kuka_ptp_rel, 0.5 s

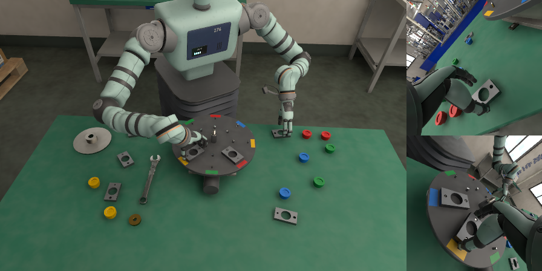R joints 43 55 -22 98 137 -114 -29, 453 -237 97, 0 0 -100, -26 97 0, 63, tips 12 2 105, 18 79 107, 3 78 105. L joints 31 45 -32 126 59 -95 66, 449 158 35, 0 0 -100, -94 34 0, 55, tips 13 -5 105, 18 -73 106, 4 -73 105. Torso joints 218. Base. Camera 1055 -495 822, -64 32 -70, 45 89 -1

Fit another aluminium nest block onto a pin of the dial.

R: PTP_REL {A1 -0.03, A2 0.25, A3 0.07, A4 0.27, A5 0.22, A6 0.03, A7 0.13}
R: GRIP(66.5)
R: SET_thumb({thumb_x -0.7, thumb_y -20.0, thumb_z 0.3})
R: SET_index({index_x 0.1, index_y 8.8, index_z -0.8})
R: SET_middle({middle_x 0.2, middle_y 13.6, middle_z 0.9})
L: PTP_REL {A1 -1.96, A2 -1.33, A3 -1.49, A4 -1.64, A5 -4.46, A6 2.95, A7 -1.27}
L: GRIP(43.1)
L: SET_thumb({thumb_x -0.1, thumb_y -6.7, thumb_z 0.4})
L: SET_index({index_x 0.0, index_y 6.2, index_z 0.0})
L: SET_middle({middle_x 0.0, middle_y 8.2, middle_z 0.1})
